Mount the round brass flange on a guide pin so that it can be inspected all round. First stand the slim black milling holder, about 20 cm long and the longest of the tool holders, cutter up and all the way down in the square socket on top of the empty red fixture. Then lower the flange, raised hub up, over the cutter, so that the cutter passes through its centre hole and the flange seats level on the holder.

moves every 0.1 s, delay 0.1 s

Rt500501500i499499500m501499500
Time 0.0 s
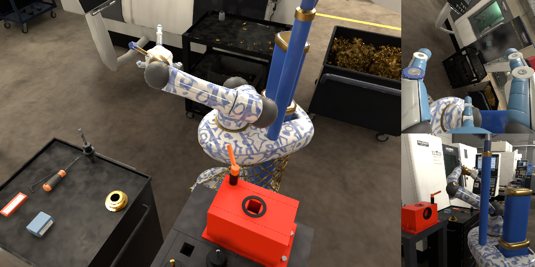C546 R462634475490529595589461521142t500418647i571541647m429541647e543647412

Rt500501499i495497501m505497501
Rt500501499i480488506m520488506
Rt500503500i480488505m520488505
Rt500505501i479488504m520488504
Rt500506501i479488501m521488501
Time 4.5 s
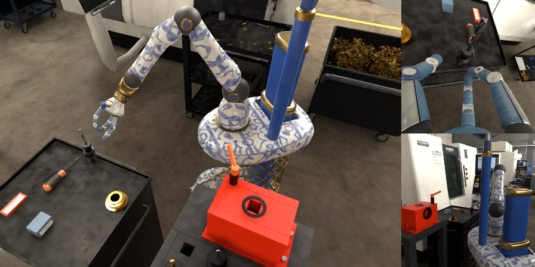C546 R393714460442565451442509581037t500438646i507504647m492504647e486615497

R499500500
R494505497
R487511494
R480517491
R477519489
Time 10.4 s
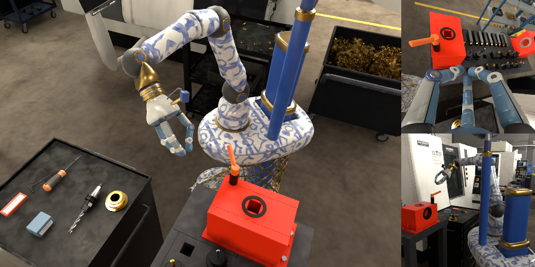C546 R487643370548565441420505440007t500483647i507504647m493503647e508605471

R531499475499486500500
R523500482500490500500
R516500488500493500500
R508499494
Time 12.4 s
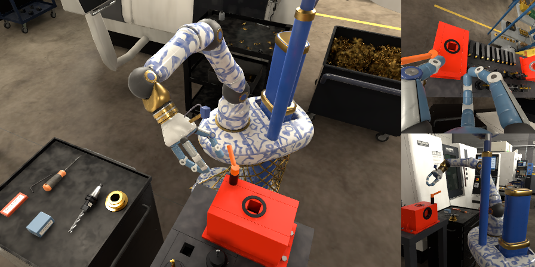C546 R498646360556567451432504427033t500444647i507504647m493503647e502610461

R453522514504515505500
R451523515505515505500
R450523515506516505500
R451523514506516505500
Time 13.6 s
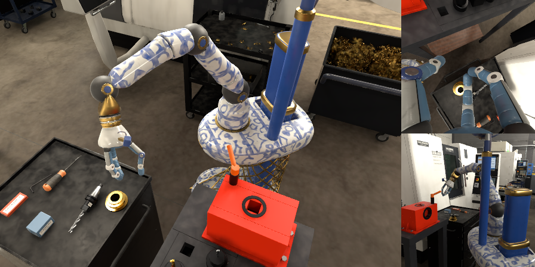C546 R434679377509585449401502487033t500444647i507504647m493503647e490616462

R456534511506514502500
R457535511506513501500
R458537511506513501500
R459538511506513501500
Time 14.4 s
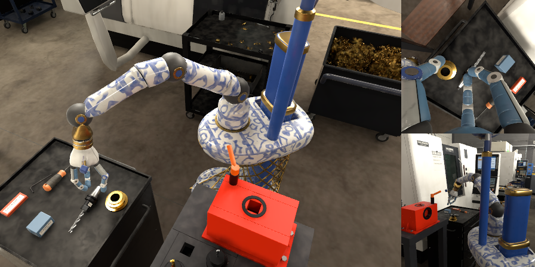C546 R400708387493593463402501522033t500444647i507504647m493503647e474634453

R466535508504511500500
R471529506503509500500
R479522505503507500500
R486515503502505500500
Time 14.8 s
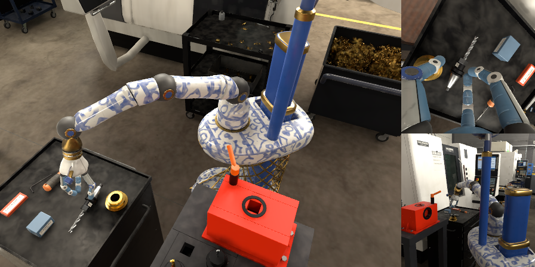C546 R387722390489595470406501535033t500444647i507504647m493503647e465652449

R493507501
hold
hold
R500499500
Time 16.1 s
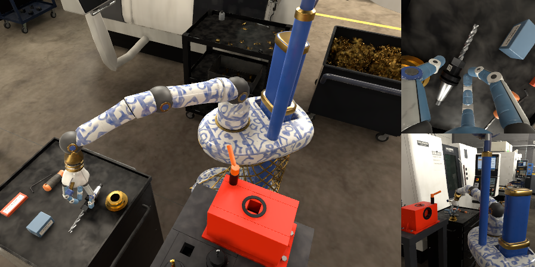C546 R384740391488595472408500539033t500444647i507504647m493503647e461665447

R504512498
R503505499
Rm500501500
hold
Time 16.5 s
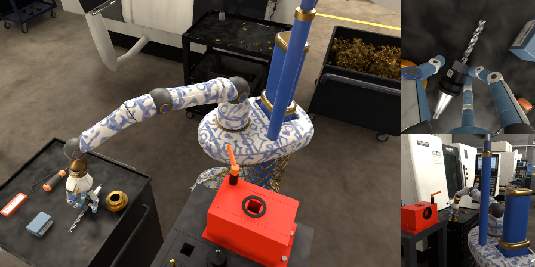C546 R385745391488595472408500540033t500444647i507504647m493504647e462665446

R500500500
Rm501500500
hold
hold
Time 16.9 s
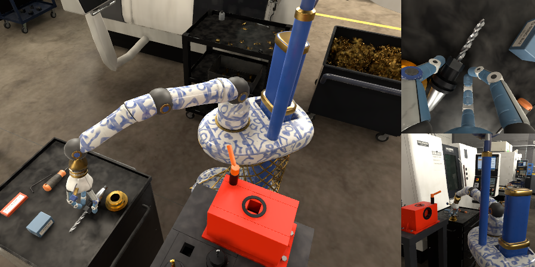C546 R385745391488595472408500540033t500444647i507504647m492504647e462665446

hold
hold
hold
hold
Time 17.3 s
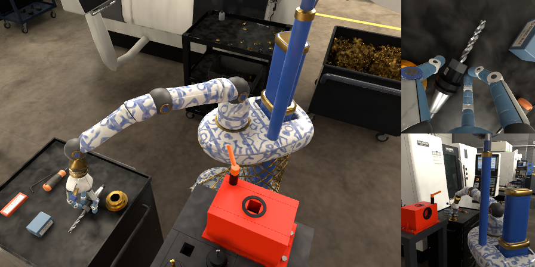C546 R385745391488595472408500540033t500444647i507504647m493504647e462665446

hold
hold
hold
hold
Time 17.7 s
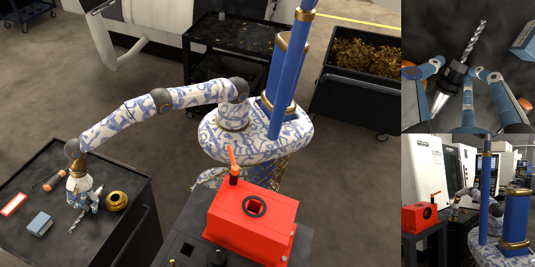C546 R385745391488595472408500540033t500444647i507504647m493504647e462665446

hold
hold
hold
hold
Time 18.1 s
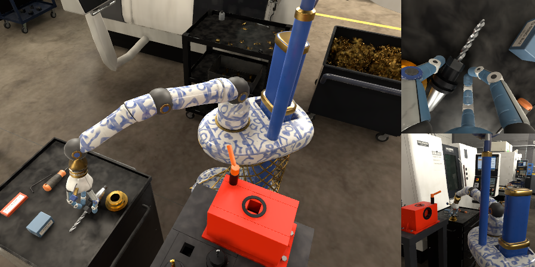C546 R385745391488595472408500540033t500444647i507504647m493504647e462665446

hold
hold
hold
hold
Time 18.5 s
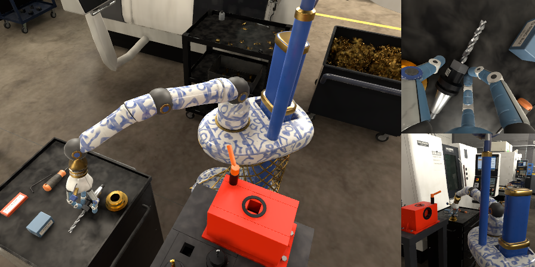C546 R385745391488595472408500540033t500444647i507504647m493504647e462665446

hold
hold
hold
hold
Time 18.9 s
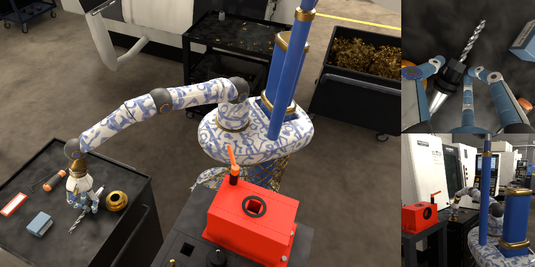C546 R385745391488595472408500540033t500444647i507504647m493504647e462665446

hold
hold
hold
hold
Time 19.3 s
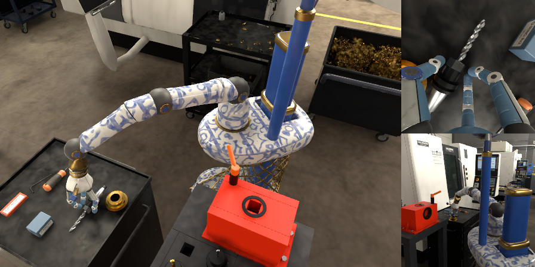C546 R385745391488595472408500540033t500444647i507504647m493504647e462665446

hold
hold
hold
hold
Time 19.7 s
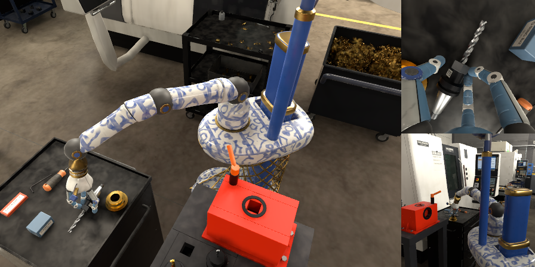C546 R385745391488595472408500540033t500444647i507504647m493504647e462665446

hold
hold
hold
hold
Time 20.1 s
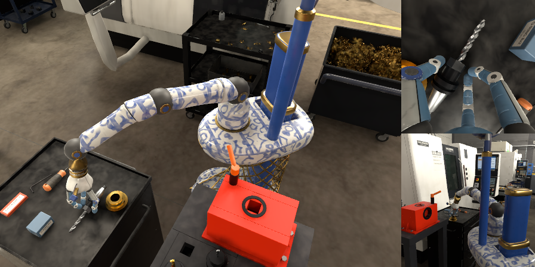C546 R385745391488595472408500540033t500444647i507504647m493504647e462665446

hold
hold
hold
hold
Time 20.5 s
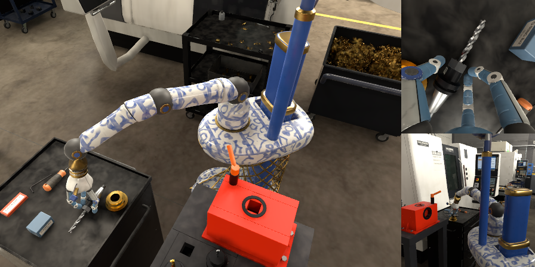C546 R385745391488595472408500540033t500444647i507504647m493504647e462665446

hold
hold
hold
hold
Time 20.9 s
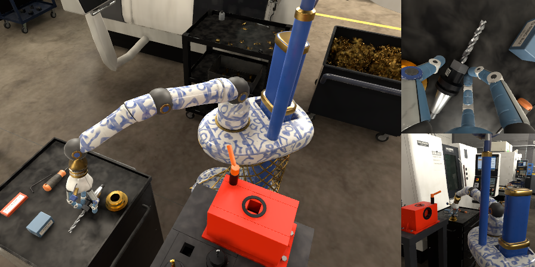C546 R385745391488595472408500540033t500444647i507504647m493504647e462665446

hold
hold
hold
Rt500504500
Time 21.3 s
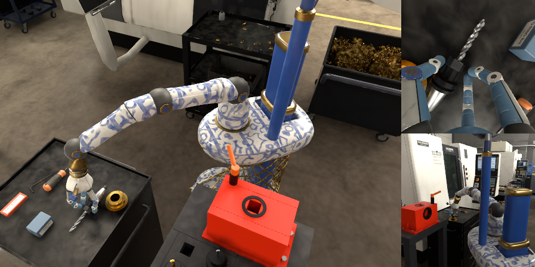C546 R385745391488595472408500540033t500444647i507504647m493504647e462665446

Rt500525500
Rt500520502
Rt500519501
Rt500517501
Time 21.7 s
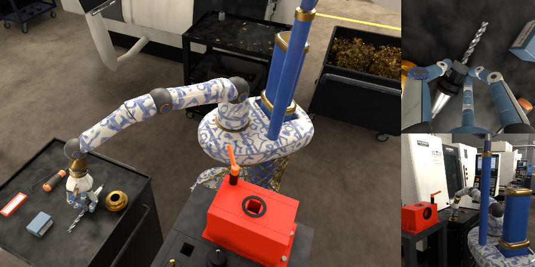C546 R385745391488595472408500540022t500461648i507505647m493504647e462665446

Rt500519499i499497499
Rt500520497i500494499m501498499
Ri500489498m501495498
Ri500484496m502492497
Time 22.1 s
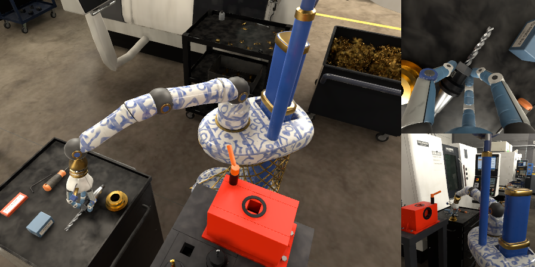C546 R385744390488595472408500540021t500467651i507509647m492507648e462665446

Ri498482495m503489496
hold
hold
R501492502
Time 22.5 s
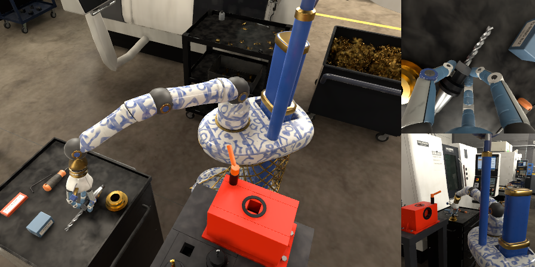C546 R385744391488595472408500540020t500465652i507506647m493505647e462665446

R502483504499499501500
R502474505498500501500
R502471505497500501500
R502469506497500501500
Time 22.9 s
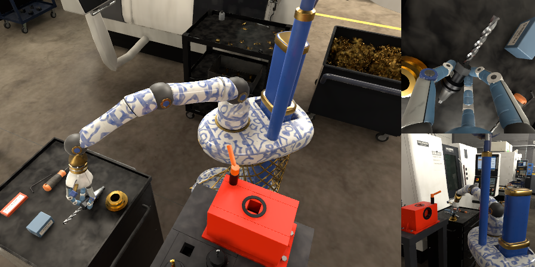C546 R386738392487595470408500540020t500465652i507505647m492505647e463656449

R504470507497500501500
R504471508497500501500
R504472508497500501500i499499499m501499499
R504471509496500501500i499498498m503498499
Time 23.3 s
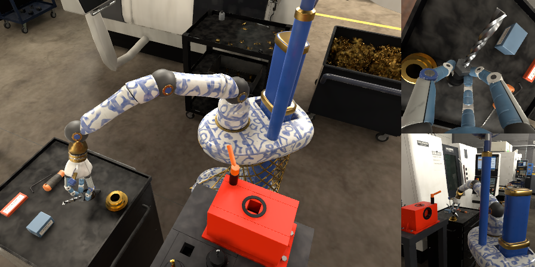C546 R387726395485593466408499540020t500465652i508505648m492505647e466645453

R505471510494500502500i497495496m504497498
R504478510491499503500i495487494m505496497
R504485509488499504500t500510497i493481491
R503493507486500505500i497496499m500501500
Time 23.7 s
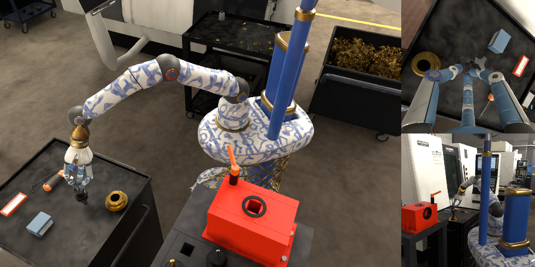C546 R388717398482589459408500540006t500482648i508503646m494503646e469637459

R503495506486500506500i499504502m499502501
R503495507486500506500i500507503
R502495507486500506500i501505502
R502494507486500506500
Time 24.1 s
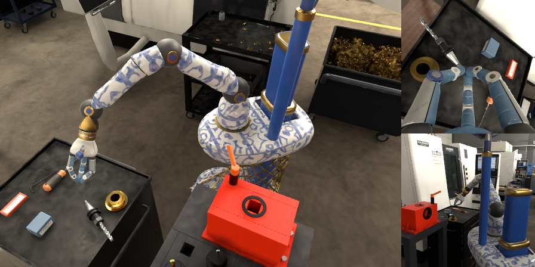C546 R389714400475577442408500540005t500484647i507501646m493504647e470631472

R502495506487500505500
R502496505490499504500
R501497503493499502500
hold
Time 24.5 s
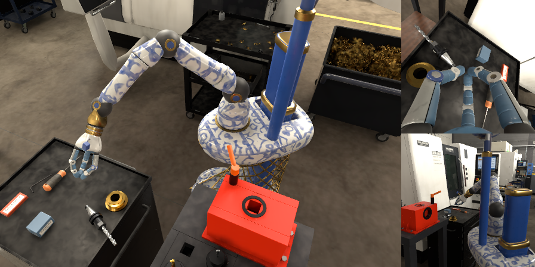C546 R390711402469564430408499540006t500484647i508503647m493504647e467631486

R500500500499500500500
hold
hold
Rt500489500
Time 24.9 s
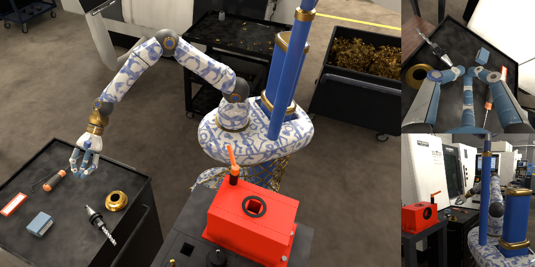C546 R390711402469562428408500539006t500484647i508503647m493504647e467632489

Rt500483501
Rt500480502
Rt500478501
Rt500479499
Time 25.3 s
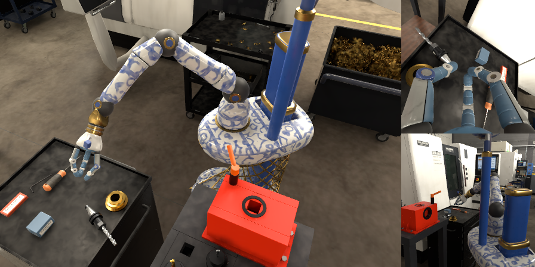C546 R390711402469562428408500539019t500465648i508503647m493504647e467632489

Rt500482498
hold
hold
hold
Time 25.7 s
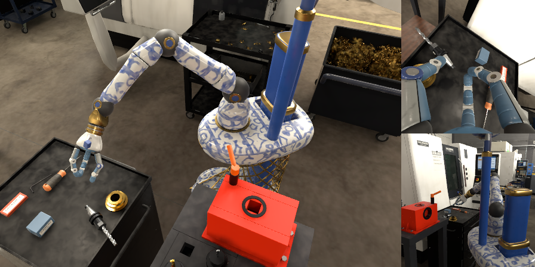C546 R390711402469562428408500539032t500444647i508503647m493504647e467632489

R502499497503498501500
R505499494506496503500
R508498490510494504500
R510498488514493505500
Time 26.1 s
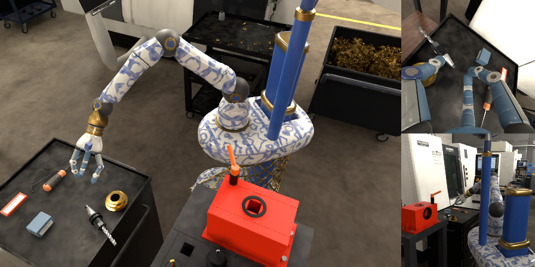C546 R391711400470565430407496536033t500444647i508503647m493504647e468631486

R511497485516492505500
R512498484517491506500
R511499485517491506500
R511500485517491506500
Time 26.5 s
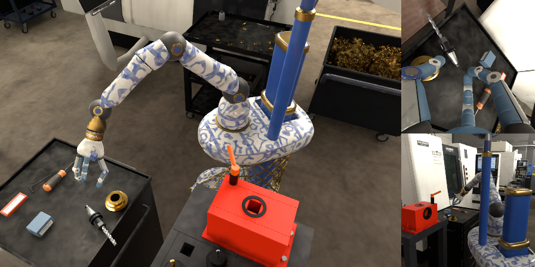C546 R396711394472578444404480519033t500444647i508503647m493504647e475626469

R511501484517491506500
R510502484517491506500
R510503483517491506500
R510504483517491506500
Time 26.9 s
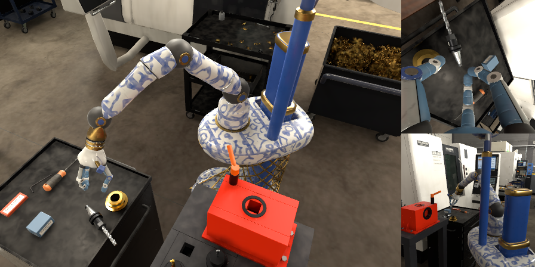C546 R401712388472587460405469500033t500444647i508503647m493504647e480626456

R510505483517491506500
R509505483517491506500
R509506483517492506500
R509507483517492506500
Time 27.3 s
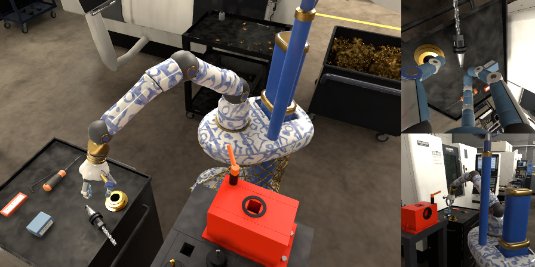C546 R404714382468592478409464479033t500444647i508503647m493504647e485630444

R508508483517491506500
R508509483517491506500
R508510483517491506500
R508511483517491507500
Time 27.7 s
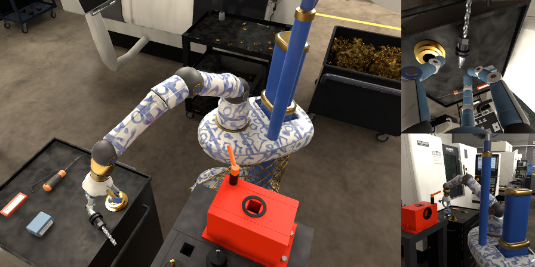C546 R407717376463593494415464461033t500444647i508503647m493504647e487636435

R507512483517491507500
R506512483516491506500
R506511485514492505500
R505510488512493505500
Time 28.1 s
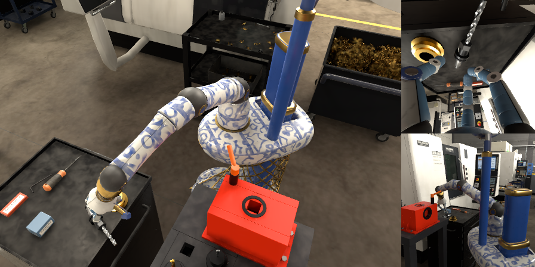C546 R410722370455589510425468442033t500444647i508503647m493504647e490648424

R504507491509495504500
R502505494506497502500
R500503497503498501500
R500501499
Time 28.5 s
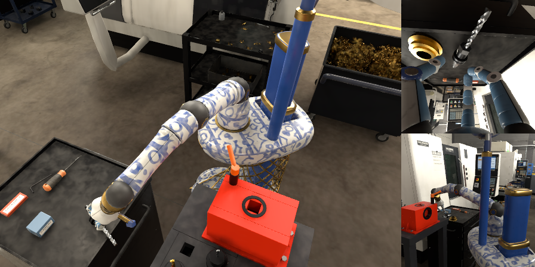C546 R411725366450585517430473434033t500444647i508503647m493504647e492657419

hold
hold
R496507500
R492515501
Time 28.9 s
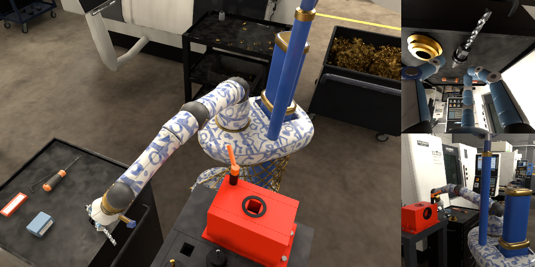C546 R411725366450585517431472433033t500444647i508503647m493504647e492657418

R489524501500501500500
R487528501
R488527501
R489522502
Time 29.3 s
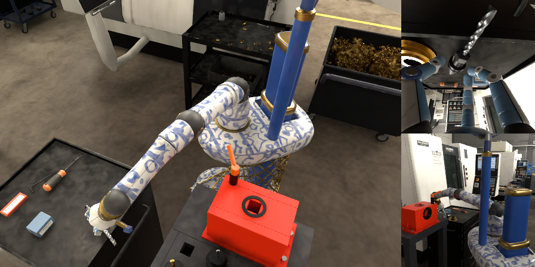C546 R406736367450585518430473434033t500444647i508503647m493504647e487669418

R493517501
R496513500
R499507500
R500502500
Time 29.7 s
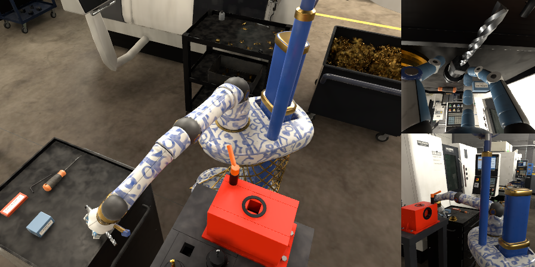C546 R404742367450585518430473434033t500444647i508503647m493504647e486674418

hold
hold
Rt500513500
Rt500522502
hold
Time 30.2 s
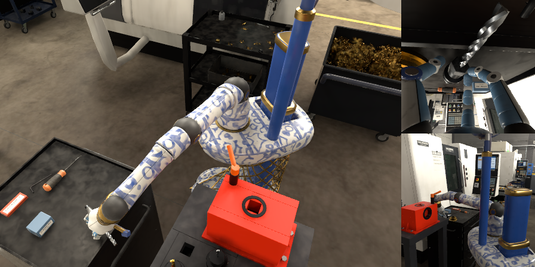C546 R404742367450585518430472434031t500447647i508503647m493504647e486674418

Rt500518501
Rt500519499i499500499
Rt500521498i497498498
Rt500520496i496494497m501497498
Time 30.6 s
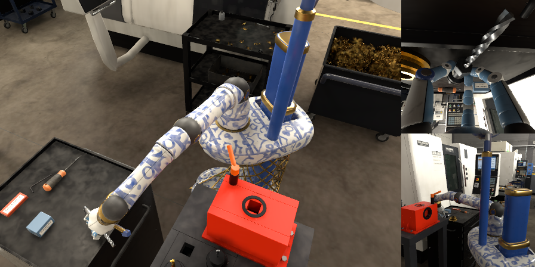C546 R404742367450585518430473434021t500466650i508507648m493506647e486674418

Ri495488495m502492497
Rt500516496i495482494m502487496
Ri493479492m503483495
hold
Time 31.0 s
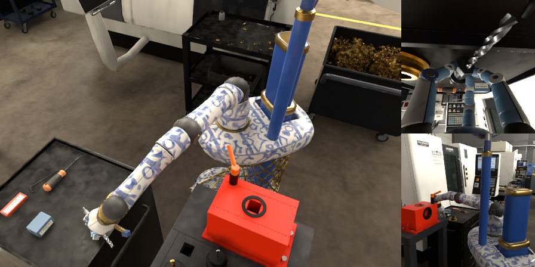C546 R404742367450585518430473434021t500469651i508509648m492509647e486674418

hold
Rt500521493i500497499m502497499
Rt500530489i500495498m503496498
Rt500532487i500492497m504494497
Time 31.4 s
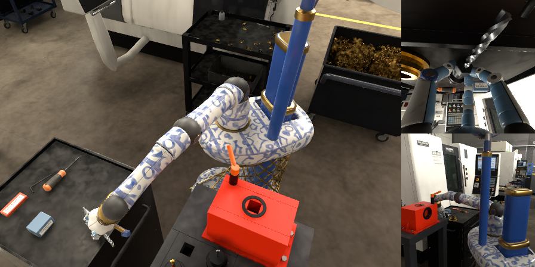C546 R404742367450585518430472434020t500468651i508509648m492508648e486674418

Rt500532486i498485495m504488496
Rt500531485i494479493m503481494
Rt500531484i491478490m505480492
R500499500
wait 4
R500498500
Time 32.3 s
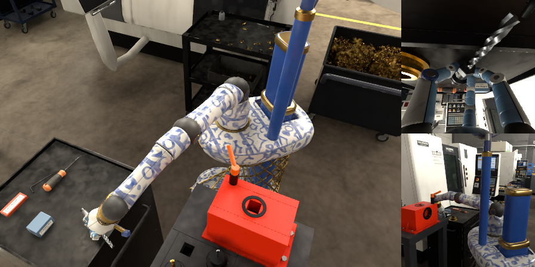C546 R404742367450585518430472434021t500473649i509512648m494511648e485674418

hold
R501498500
hold
hold
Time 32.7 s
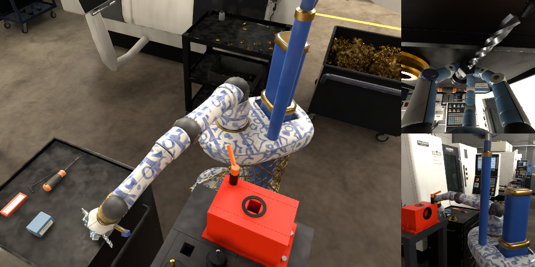C546 R404742367450585518430472434021t500473649i509512648m494511648e485674418

hold
R499497501498500498500
R499495502496500496500
R498494502495500495500
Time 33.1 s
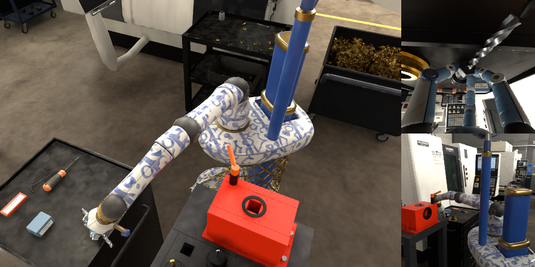C546 R403741367452586516429472435021t500473649i509512648m494511648e485673418

R498494502494500494500
R497494503493500493500
R497493504492500492500
R497492504491500491500
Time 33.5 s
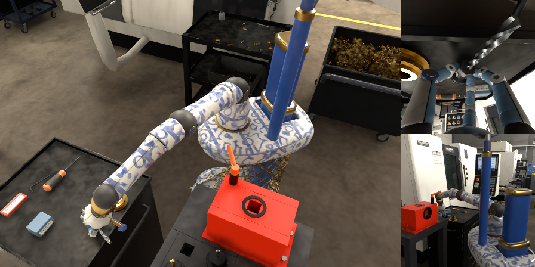C546 R402740368461592507426474438021t500473649i509512648m494511648e481667423

R496489505490500491500
R495487506488500491500
R495486508488501492500
R494487508487502492500
